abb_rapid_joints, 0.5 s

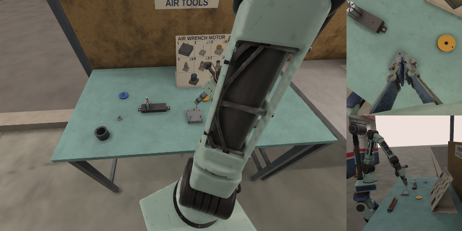R joints 42 13 -6 126 41 40 77, 389 -225 117, 39 17 -91, 40 -92 0, 3. Torso joints 344. Camera -11 102 624, 57 -27 -78, -43 -90 0
MoveAbsJ [41.6,13.0,-6.5,125.9,41.0,40.4,77.0], vmax, fine, tool0;
g_MoveTo 2.6;
Set_torso [343.6];

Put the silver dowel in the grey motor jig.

MoveAbsJ [41.7,16.2,-5.0,126.8,45.0,36.6,73.3], vmax, fine, tool0;
g_MoveTo 0.0;
